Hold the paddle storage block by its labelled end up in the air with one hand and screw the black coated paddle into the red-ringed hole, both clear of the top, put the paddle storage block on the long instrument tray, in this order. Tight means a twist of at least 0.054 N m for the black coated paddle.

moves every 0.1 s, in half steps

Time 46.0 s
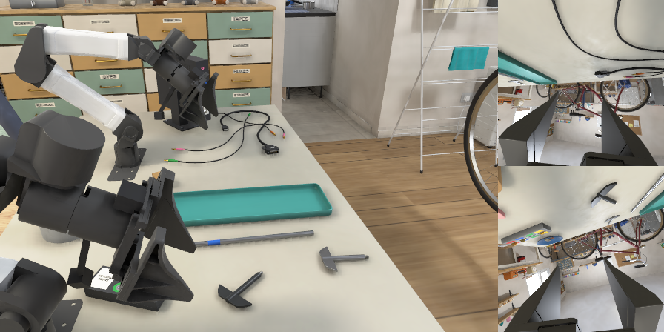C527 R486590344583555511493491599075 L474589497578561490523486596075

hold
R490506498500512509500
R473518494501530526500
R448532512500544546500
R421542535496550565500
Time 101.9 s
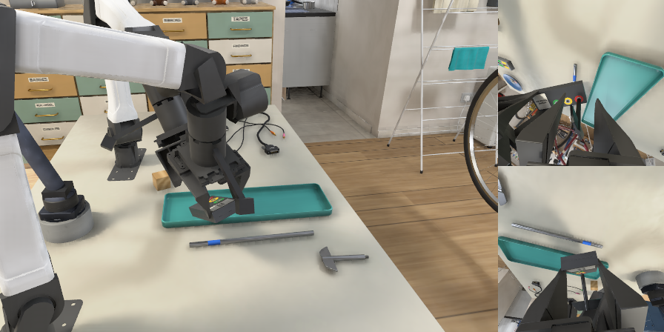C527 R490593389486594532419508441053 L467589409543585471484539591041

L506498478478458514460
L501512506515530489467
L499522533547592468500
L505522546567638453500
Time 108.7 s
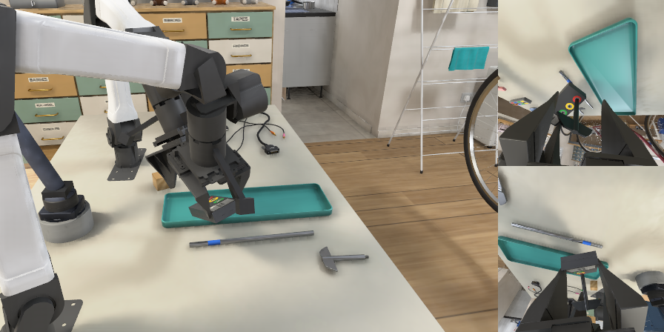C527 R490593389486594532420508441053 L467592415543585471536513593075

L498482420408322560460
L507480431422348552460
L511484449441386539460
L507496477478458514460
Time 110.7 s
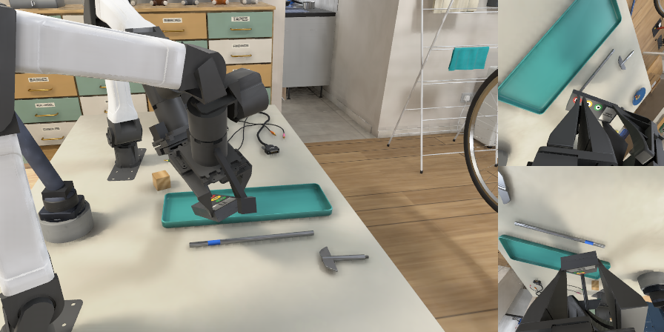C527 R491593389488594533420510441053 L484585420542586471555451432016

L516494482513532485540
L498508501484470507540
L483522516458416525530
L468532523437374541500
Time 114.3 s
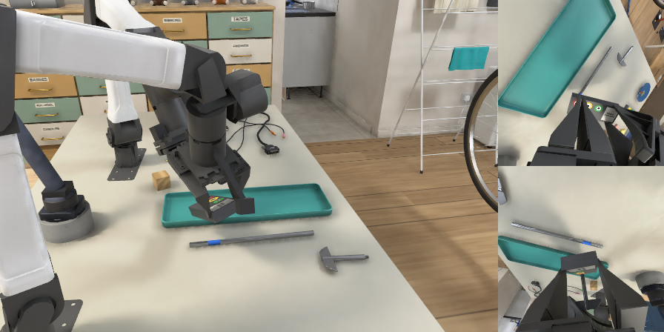C527 R490593389486594532420508441053 L484585420543586473549453427003

L515492474515540485500
hold
hold
hold
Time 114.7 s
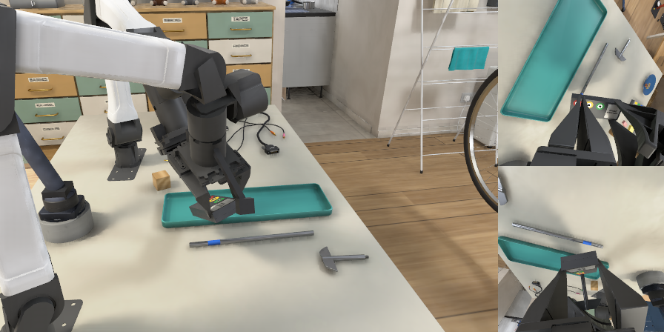C527 R490593389487594532419508442053 L485585419543586473542455421003

hold
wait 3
R506488513507498497521 L513482481494504492500
R508486508505498496500 L520468480487498490500
R513482494504496498500 L522464480484496489500
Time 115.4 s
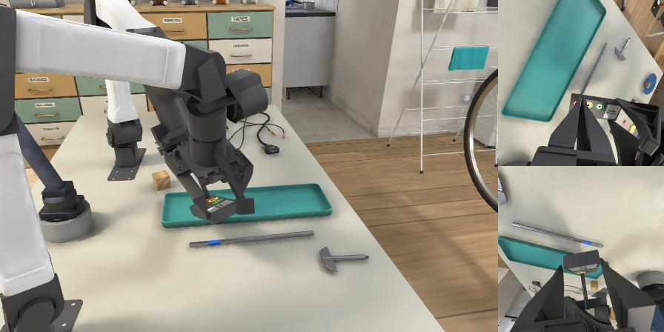C527 R490593389487594532419508442074 L485585419543586473541455421003

R520472476504494498500 L521464482483492492500
R537454451508500494500 L519470494485480496500
R555440426510514489500 L515476509488466503500
R571440408512536484500 L510484524489450514500
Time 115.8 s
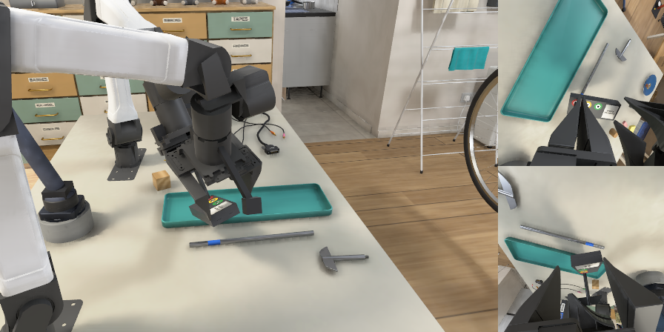C527 R494591385488594533418510443074 L485585420542587474544455423003

R578444400515556478500 L506488539491434524500
R567448409515558478500 L504492549490420531500
R555456426511550480500 L501494556490410537500
R540468452509536485500 L498496560489406540500
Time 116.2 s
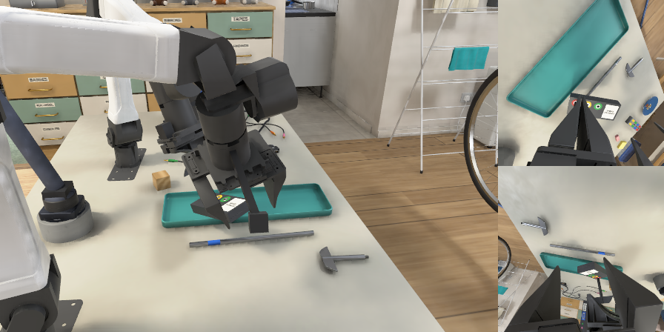C527 R503585371504593538409518464074 L485586425537592484568462437003

R524480474 L493498560490404542500
L491498559490404542500
R507490497504508494500 L490498557490404542500
R506490499 L495500553491406539500
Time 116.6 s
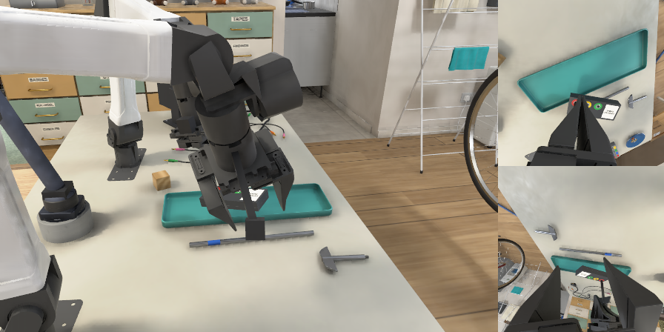C527 R505584368508592538407521471074 L486588434524597494592475469003

L498502549490412537500
L504506540491422530500
L509514531491438524500
L509522520494456516500
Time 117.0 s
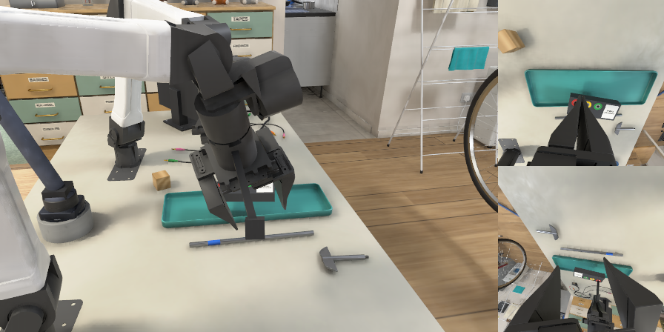C527 R506583368509592539406521472074 L486590441511599499599490503003

L507530510
L507524501495484504500
hold
hold
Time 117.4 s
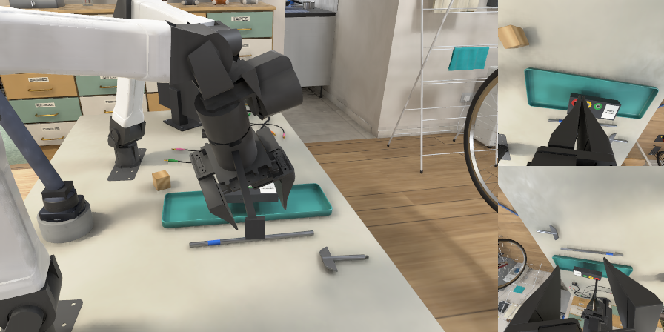C527 R506583368510592539406522472074 L486593443506600500599494513003

hold
hold
hold
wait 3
L513502501495492489500
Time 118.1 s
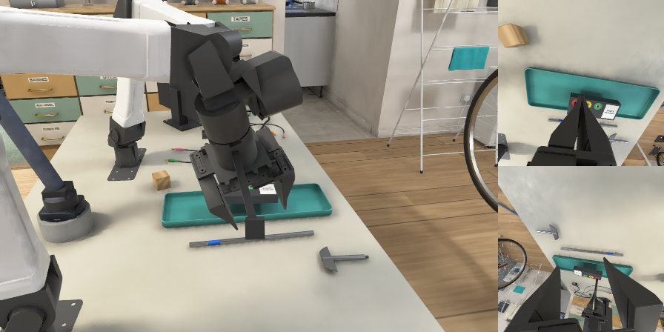C527 R506583368510592539406522472074 L486593443506600499599494514003

L519502505492490482500
L517512510493488479500
L513516514493488479500
L512516512494490481500
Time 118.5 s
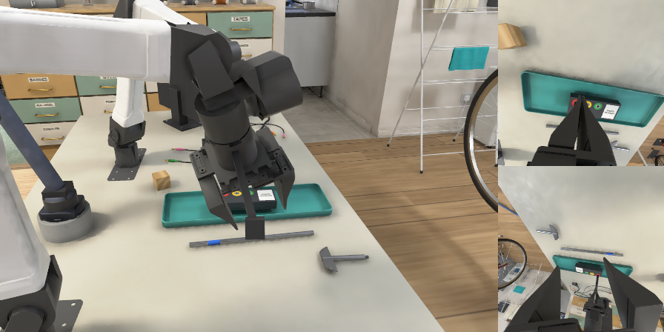C527 R506583368510592539406522472074 L485598445506600500598494516003

L513514510495492485500
L515514504496494486500
L516514502498494490500
L514510502
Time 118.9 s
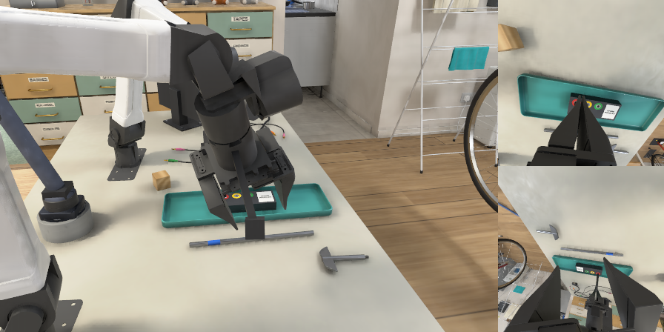C527 R506583368510592539406522472074 L485600445508600500598492518003

L514512502
hold
L514510502499496494500
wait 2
L509502500498498496537
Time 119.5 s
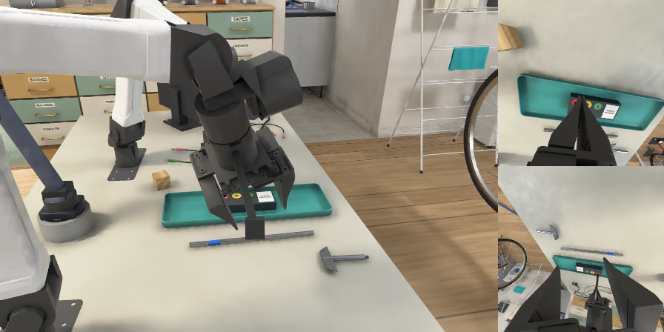C527 R506583368510592539406522472074 L485601446508600500598492518003

L504492500499498498500
L497474503500500500500
L491452508
L494428507501498497500
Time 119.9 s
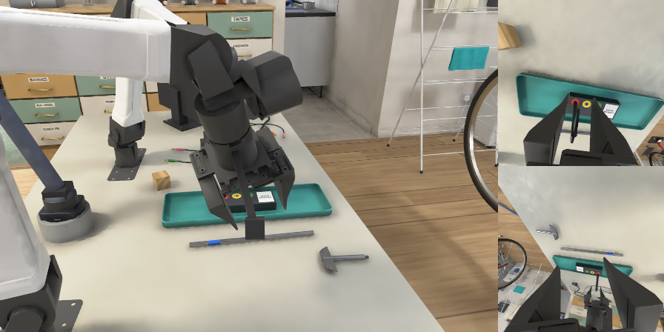C527 R506583368510592539406522472074 L485600445508600500598492518040

L502408504498498490500
L500404504488496473500
L486406513478494455500
L459406531467494440500
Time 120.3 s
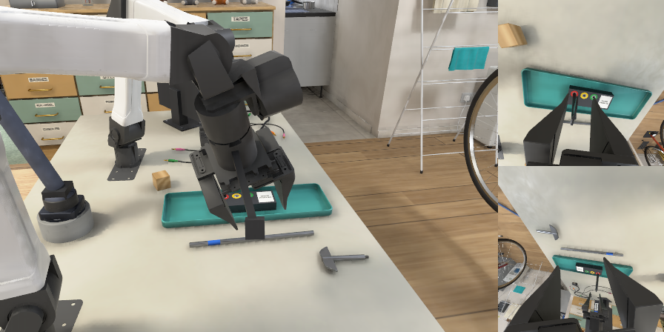C527 R506583368510592539406522472074 L485591445514599497597487519040

L433414547461494432500
L423432549465498439500
L433452542469498450500
L459474527
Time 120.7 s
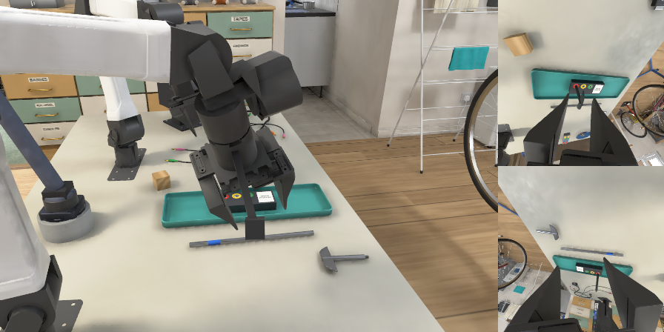C527 R506583368510592539406522472074 L474579453539590482591465523040

L481492513489498481500
hold
hold
hold
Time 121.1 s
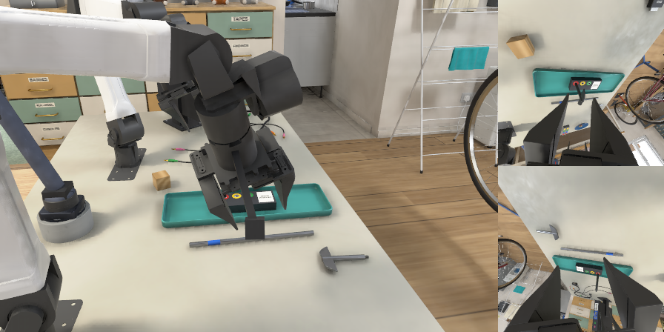C527 R506583368510592539406522472074 L471578454545587478589460524040

hold
hold
hold
hold
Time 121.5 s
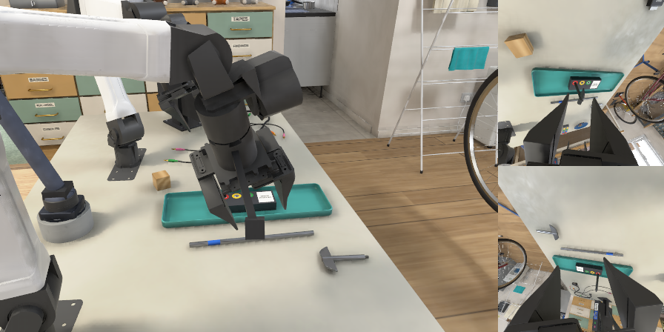C527 R506583368510592539406522472074 L471578454545586478588460524040

hold
hold
hold
hold
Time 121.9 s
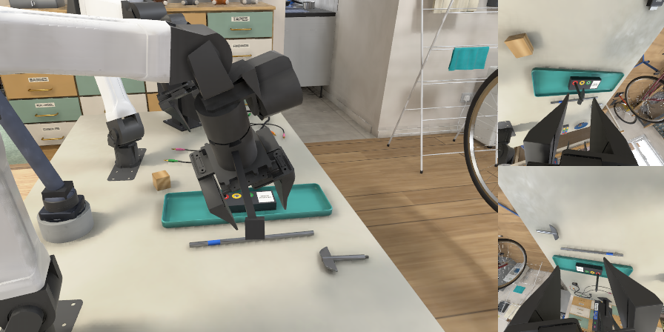C527 R506583368510592539406522472074 L471578454545586478588460524040

done
